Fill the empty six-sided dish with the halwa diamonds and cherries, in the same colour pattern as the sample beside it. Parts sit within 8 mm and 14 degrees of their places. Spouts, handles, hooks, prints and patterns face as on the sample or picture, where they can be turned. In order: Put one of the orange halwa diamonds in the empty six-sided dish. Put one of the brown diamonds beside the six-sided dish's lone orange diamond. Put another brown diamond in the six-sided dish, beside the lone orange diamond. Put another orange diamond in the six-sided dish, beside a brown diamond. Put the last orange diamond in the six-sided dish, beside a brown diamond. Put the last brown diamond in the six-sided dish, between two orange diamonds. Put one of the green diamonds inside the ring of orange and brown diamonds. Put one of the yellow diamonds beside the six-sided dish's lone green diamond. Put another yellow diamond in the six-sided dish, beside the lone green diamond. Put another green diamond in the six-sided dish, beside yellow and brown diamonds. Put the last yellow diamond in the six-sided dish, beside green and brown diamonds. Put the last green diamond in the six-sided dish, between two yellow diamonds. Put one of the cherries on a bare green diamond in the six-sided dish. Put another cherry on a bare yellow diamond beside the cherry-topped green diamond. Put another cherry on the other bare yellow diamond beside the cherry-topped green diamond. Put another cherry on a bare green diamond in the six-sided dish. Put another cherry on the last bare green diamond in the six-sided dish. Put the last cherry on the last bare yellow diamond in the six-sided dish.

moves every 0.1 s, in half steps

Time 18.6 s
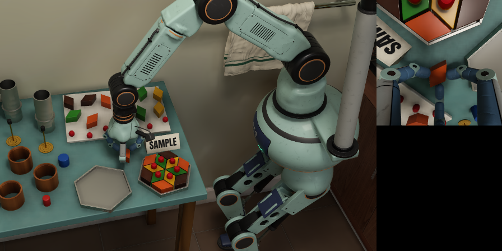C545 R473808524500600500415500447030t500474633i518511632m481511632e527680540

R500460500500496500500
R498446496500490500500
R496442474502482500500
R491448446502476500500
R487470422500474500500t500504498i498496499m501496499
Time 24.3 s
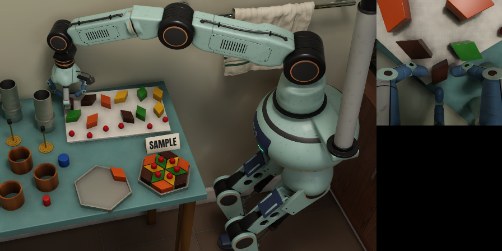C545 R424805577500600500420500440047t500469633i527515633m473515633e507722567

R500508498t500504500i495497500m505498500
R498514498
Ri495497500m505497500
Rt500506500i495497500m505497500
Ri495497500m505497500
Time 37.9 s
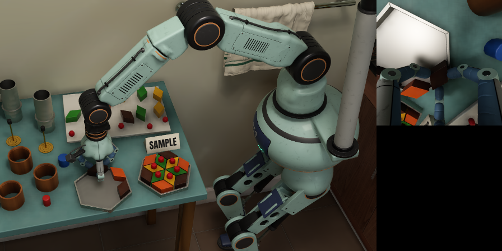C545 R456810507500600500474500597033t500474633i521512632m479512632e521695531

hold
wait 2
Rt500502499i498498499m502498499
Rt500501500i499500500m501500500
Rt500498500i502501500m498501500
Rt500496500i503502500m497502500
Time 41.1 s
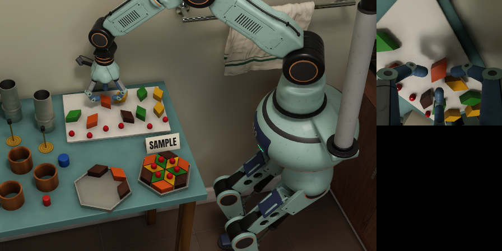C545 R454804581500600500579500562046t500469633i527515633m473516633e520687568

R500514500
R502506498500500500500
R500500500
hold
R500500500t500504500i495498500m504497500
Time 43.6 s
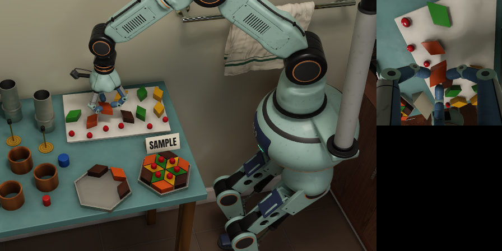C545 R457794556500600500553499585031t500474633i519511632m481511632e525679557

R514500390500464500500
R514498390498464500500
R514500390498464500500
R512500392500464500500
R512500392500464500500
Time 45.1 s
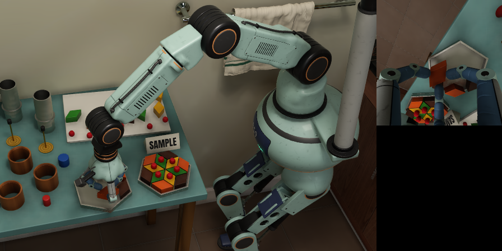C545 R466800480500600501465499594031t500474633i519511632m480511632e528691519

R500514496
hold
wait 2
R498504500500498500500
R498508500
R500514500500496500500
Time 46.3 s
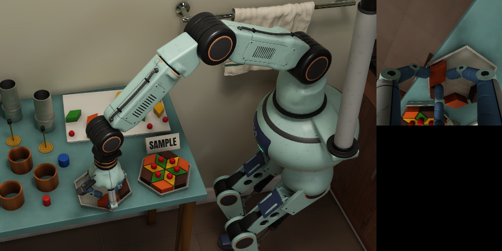C545 R465807480500600500462500592031t500474633i519511632m480511632e526696518

hold
R500502500
hold
hold
Rt500502498i500498499m501498499
Rt500500501i499500500m501500500
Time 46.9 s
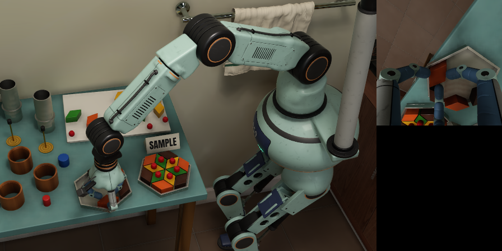C545 R465808480500600500462500592031t500474633i519511632m480511632e526696517

Rt500498500i502501500m498501500
Rt500496500i504502500m496502500
Ri506503500m495503500
Rt500498500
R500498500t500498500i505503500m496503500
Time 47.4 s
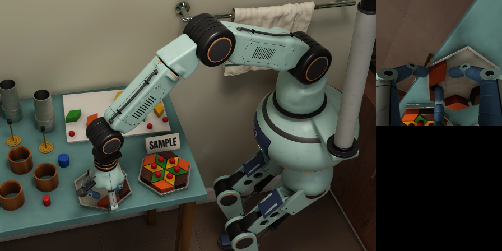C545 R465808480500600500462500592041t500470633i524514632m476514632e526696517

R500486500500498500500t500499500i503502500
R500472502
R496458518500494500500
R489452542500488500500
R481464572500482500500
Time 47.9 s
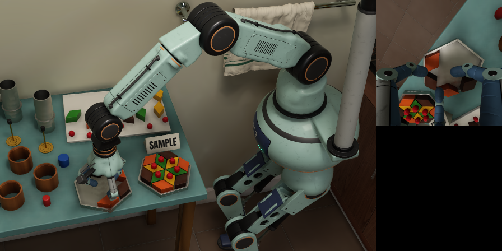C545 R464798486500600500455500590046t500469633i527516632m473516632e527690521

R472480596500478500500
R470492606500476500500
R472498606502476500500
R472500606502476500500
R470500608502476500500
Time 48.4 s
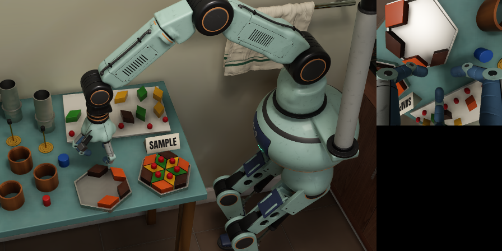C545 R456797514500600500437500577046t500469633i527516632m473516632e525686535

R470500610500476500500
R472500608500476500500
R472500606502476500500
R472502606502476500500
R474508600502476500500
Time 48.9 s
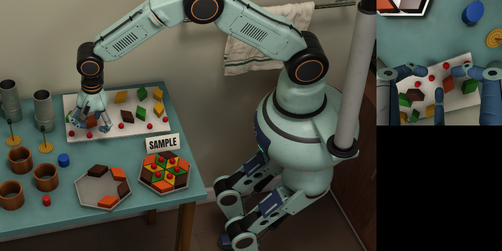C545 R449797543500600500421500561046t500469633i527516632m473516632e521686548

R474512592502476500500
R481522568500480500500
R487534546500482500500
R494534524
R500526508502496502500
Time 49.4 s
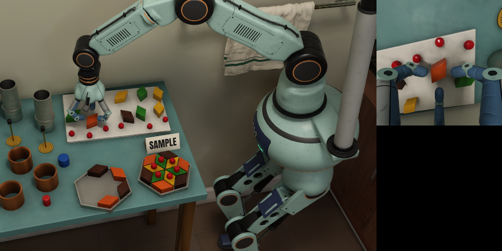C545 R445804557500600500412500548046t500469633i527516632m473516632e517693556

R500514502
R500506500500498500500
hold
hold
R500510500t500504500i496497500m504497500
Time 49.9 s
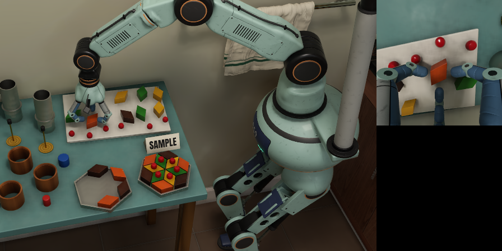C545 R445806557500600500412500547046t500469633i527516632m473515632e516694556

R500518500
R500516500t500504500i496498500m504498500
R500508500t500505500i496498500m504498500
Rt500505500i496498500m504498500
Rt500499500i500500501m504498500
Rt500500499i498499499m502499499
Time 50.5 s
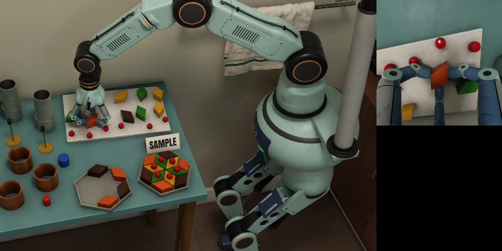C545 R445808557500600500412500547034t500474633i522513633m479512633e515695556

Rt500502498i495497497m504497497
hold
Rt500504499m504497498
R500498500
R500488500i496497498
R500476498
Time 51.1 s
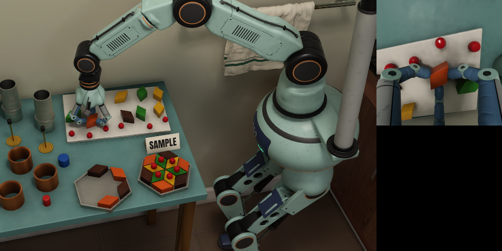C545 R445808557500600500412500547033t500475633i521513632m479512632e516695556

R500458498500498500500
R500442492500494500500
R501446462500490500500
R501458426500488500500
R500476404500488500500
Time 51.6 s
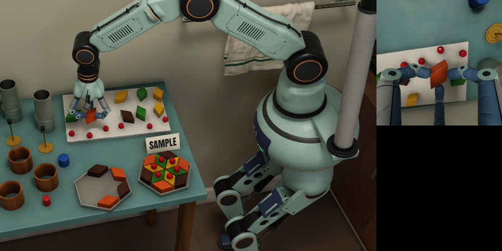C545 R445795549499600500409499541032t500475633i520512632m481512632e520688552

R502490396500488498500
R502498392500486498500
R502500392500486500500i498495498m502497498
R500500390498486502500
R502502392498486500500
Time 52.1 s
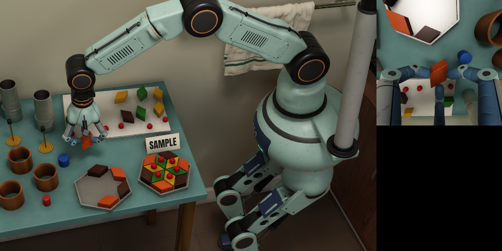C545 R445794520500600500404500529031t500474633i520512632m481512632e520691539

R502506396500486500500
R502510404500486500500
R501520422498488500500
R501528444498490500500m501497499
R501530468
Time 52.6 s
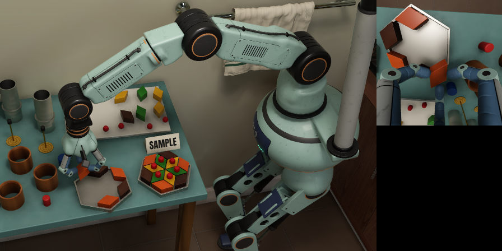C545 R446798497500600500402500518031t500474633i520512632m481512632e519701527

R500526490500498500500
R500516498
hold
hold
Rt500504497m500497499
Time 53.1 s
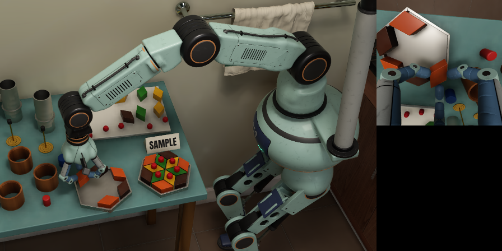C545 R446802495500600500401500517031t500474633i520512632m481512632e518704526

hold
R496504502
R494508504
R496512502500502502500
R500516500
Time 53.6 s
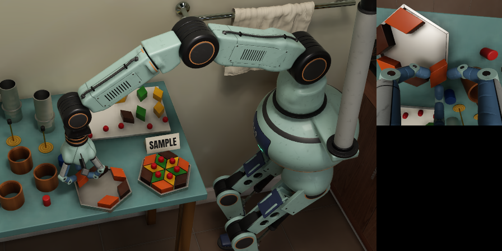C545 R445803495500600500402500517032t500474632i520512632m480511632e518705526

R502520500
R500520500
R498518500
R500514500
R500508502
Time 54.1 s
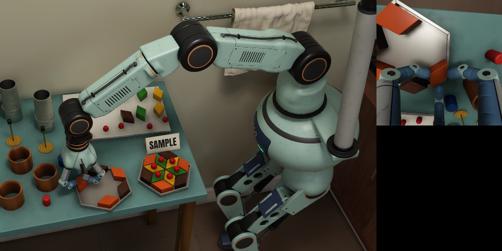C545 R445808495499600500402499518032t500474632i520512632m480511632e517708526

hold
R500502500
hold
Rt500503499i498497499m500498500
R500500500t500501500i499499500m500499500
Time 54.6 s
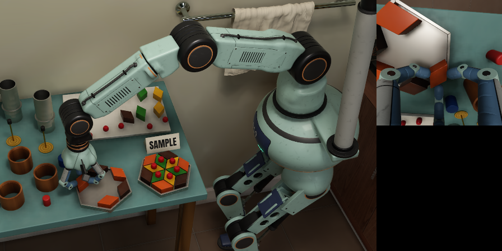C545 R445809495499600500402499518032t500474632i520512632m480511632e517708526

Rt500499500i501501500m499501500
Rt500497500i503502500m497502500
Rt500496500i504502500m497502500
Rm497502500
Rt500499500i502501500m498502500
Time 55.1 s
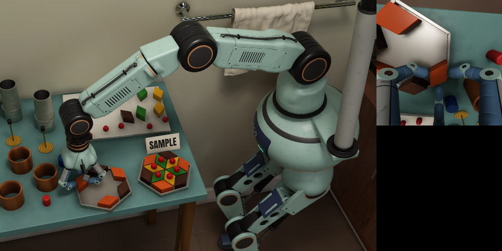C545 R445809495499600500402499518040t500470633i524514632m477513632e517708526

R500496500t500499500i503502500m496503500
R500486500t500499500
R502474502500498500500
R506460512500492498500
R510450526500484498500
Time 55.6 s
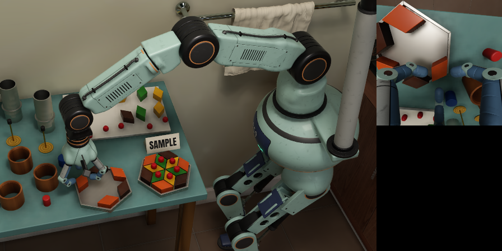C545 R445803496500600500401500515046t500469633i527515632m473515632e518704527

R519460550500474500500
R527474570500468500500
R533488579500466500500
R533496581500464500500
R533500581502464500500
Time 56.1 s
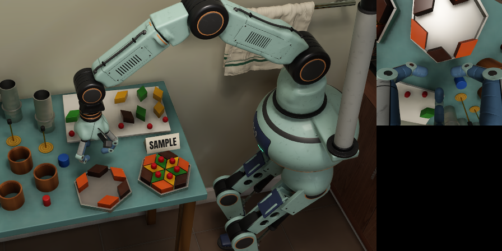C545 R453797515499600499401499486046t500469633i527515632m473515632e523688536

R533500581502464498500
R531498581500464498500
R531498581500464500500
R533500583502462500500
R533500581502462500500
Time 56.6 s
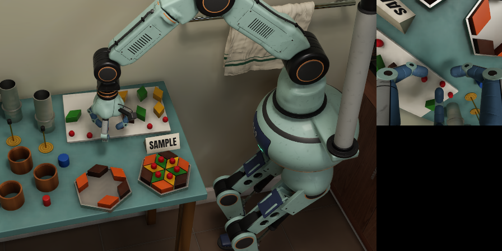C545 R462797537499600499412499453046t500469633i527515632m473515632e527678547

R533500581502464498500
R533502583502464498500
R533508579500464500500
R529514572500464500500
R521524556502468500500
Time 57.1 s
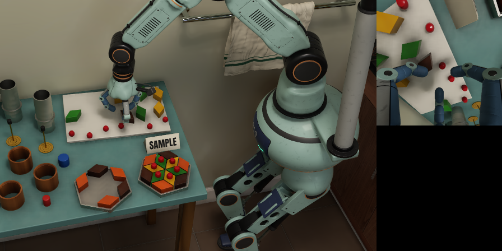C545 R471798558500600499433499426046t500469633i527515632m473515632e530673556

R515532536502476500500
R508532518502484498500
R502526506
R500514500500498500500
hold
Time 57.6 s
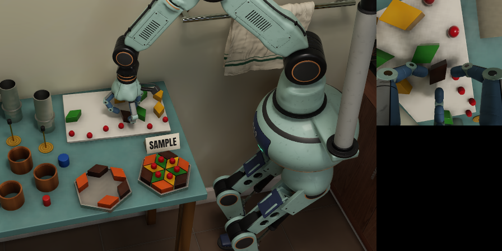C545 R473805563500600500443500418046t500469633i527515632m473515632e528676559

hold
R500502500
R500506500
R500508500
R500508500
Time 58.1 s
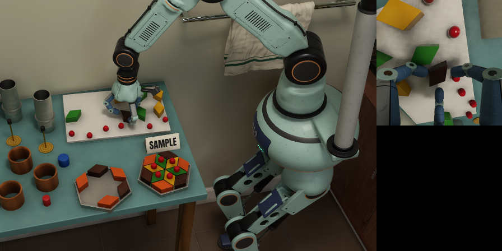C545 R473807563500600500443500418046t500469633i527515632m473515632e527677559

hold
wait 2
Rt500503500i496498500m504498500
hold
Rt500503500i496497500
Rt500505500i496497500m504498500
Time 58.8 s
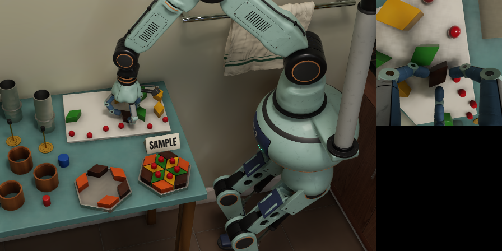C545 R473807563500600500443500418039t500472632i523514632m476514632e527677559

Rt500505500i496497500
Rt500504500i496498500m504498500
Rt500498500i500501500m504498500
Rt500500499i498499498m501499499
Rt500502498i496497497m503498498
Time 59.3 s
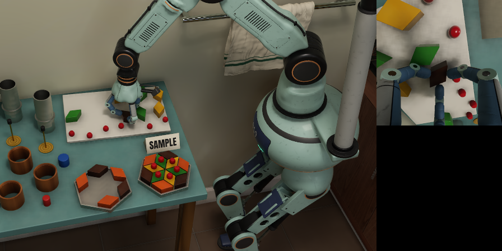C545 R473807563500600500443500418032t500474632i520512632m480512632e527677559

Rt500501499i497498499m501499499
Rt500502499m502498499
Rt500503499
hold
Ri497497498
hold
R500494500
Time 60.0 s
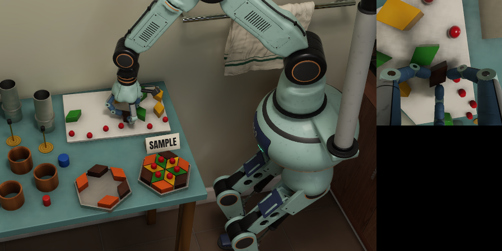C545 R473807563500600500443500418032t500474632i519512632m480512632e527677559

R500484500
R498468498
R498452494
R494450474
R485458442
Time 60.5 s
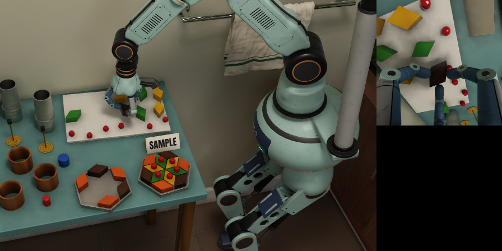C545 R472797559500600500443500418032t500474632i519512632m480512632e531672557

R477472416m503498499
R476488404500502500500
R474496400t500504499i496497498
R472500398
R474500398
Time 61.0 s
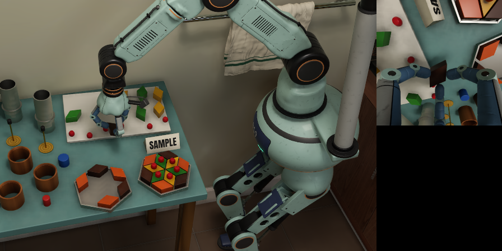C545 R464794532500600501443501418031t500474633i519512632m481512632e530675546

R476500400498502500500
R474500400
R474500398t500504497i497496498m502497498
R474500398500502500500
R474502398
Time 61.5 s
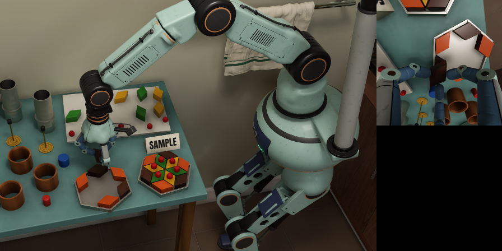C545 R457794504501600501441501419031t500474633i519512632m481512632e526685533

R474504400
R476506406
R479512416498502502500
R483522434
R489526456
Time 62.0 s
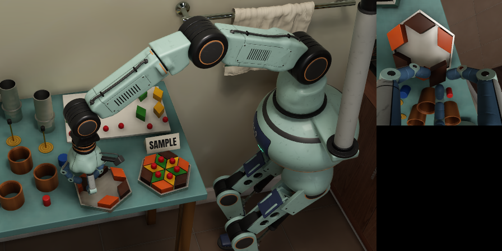C545 R451797482500600500440500420031t500474633i519512632m481512632e522700521

R494526478
R496518492
R498510498
hold
hold
hold
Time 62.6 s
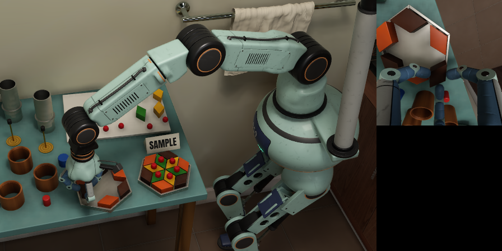C545 R451801480500600500440500420031t500474633i519512632m481512632e521705519

R502504500
R502508500500502500500
R502512500i498496499
R500516500
R500520500
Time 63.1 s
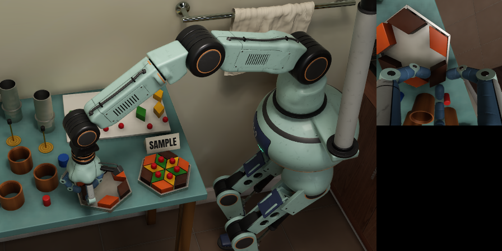C545 R451803480500600500439500420031t500474633i519512633m481512632e521706518

R500522500
R500520500
R500516500
hold
hold
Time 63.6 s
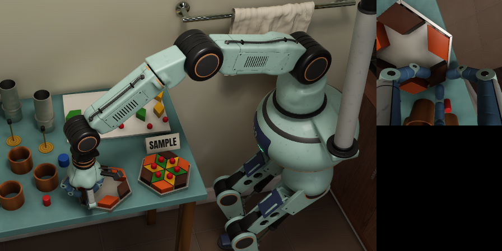C545 R451808480500600500439500420031t500474633i519511633m481512632e520709518

hold
Rt500502499i499498499m500498500
Rt500499500i499500500m501500500
Rt500498500i502501500m498501500
Rt500495500i504502500m496503500
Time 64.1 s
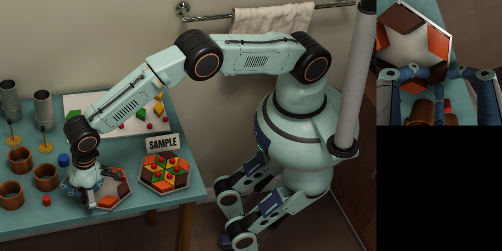C545 R451808480500600500439500420033t500473633i520512633m480512632e520709518

Rt500497500i506503500m495503500
Rm496502500
R500498500t500499500i505502500m496502500
R500486500m497501500
R500472504i502501500
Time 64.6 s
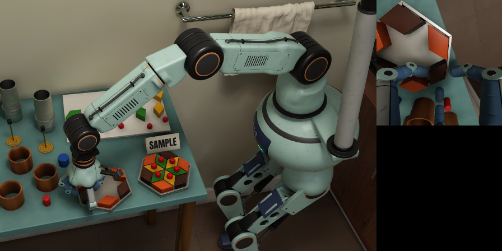C545 R451806480500600500439500420045t500469633i526515633m474515632e520708518

R506458520
R511450542
R519462570
R526480594500498500500
R530492607
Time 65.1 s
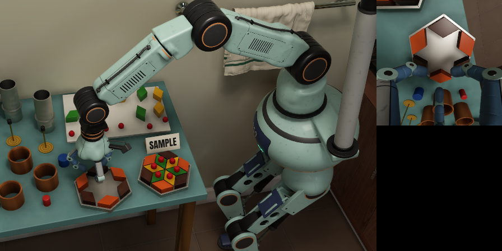C545 R456797498499600499440499420045t500469633i527515633m474515632e524692527

R530496605
R528500606
R528500606502498498500
R530500607
R530500607
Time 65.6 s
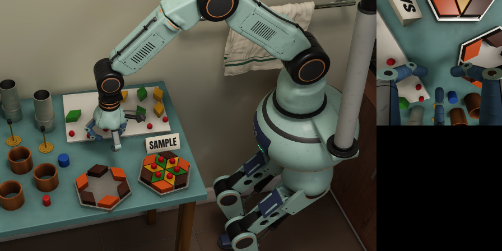C545 R464797527500600500441500419045t500469633i527515633m474515632e528679541

R528500606
R528500606502498500500
R528500604
R530498605
R530500605
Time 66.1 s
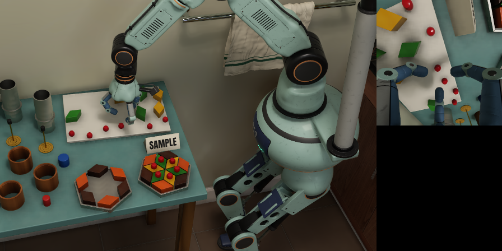C545 R473797556499600500442500419045t500469633i527515633m474515632e532672554

R530500605500498498500
R528500606
R528500604
R528506600502500500500
R526512592502498500500
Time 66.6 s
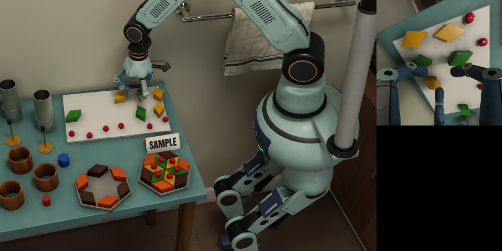C545 R481798583500600499443499418045t500469633i527515633m474515632e535669567

R521524572
R513534550
R506534524
R502526508
R500514500
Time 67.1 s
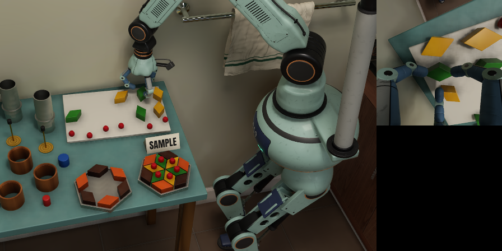C545 R483805593500600500443500418045t500469633i527515633m474515632e532673573

R500506500
hold
hold
R500506498t500504500i495497500m504498501
R500512498
R500510500t500505500i495497500m504497500
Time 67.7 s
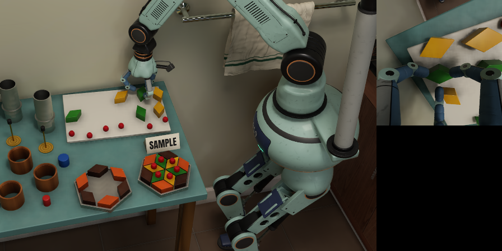C545 R483807592500600500443500418039t500472633i524513633m476514633e531674573

Rt500505500i495497500m505497500
Rt500504500i495497500m505497500
Rt500503500i495497500m505497500
Rt500500499i497499498m503498498
Rt500502497i494497495m506497495
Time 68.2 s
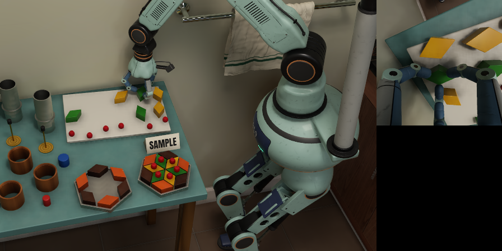C545 R483807593500600500443500418032t500475633i521511634m479512634e531675573

Rt500503497i493497495
Ri494498496m506497497
R500498500
R500488500t500502499i496500498m504498498
R500476500500502500500
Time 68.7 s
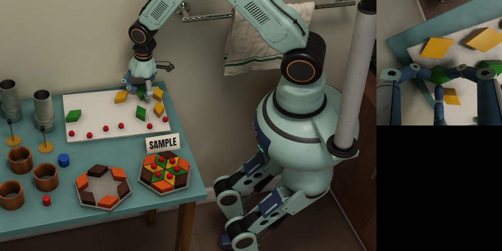C545 R483806593500600500443500418032t500475632i520510632m479512633e531674573

R500460496500506500500
R498448486500514500500
R493450456500522500500
R487464424500528500500
R486482404500530500500m505497497
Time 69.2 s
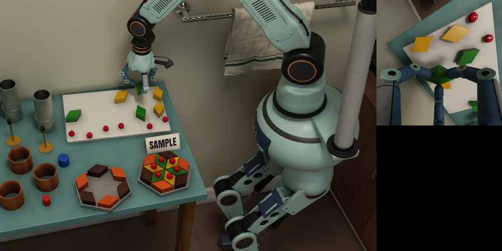C545 R482795583500600500431500428032t500475632i520511632m478512633e537667567

R486494396500532500500i496499498m506497497
R486500394498532500500i495499498
R484500394498532500500t500503499m507497497
R484500394498532500500m507497496
R486500396498532500500
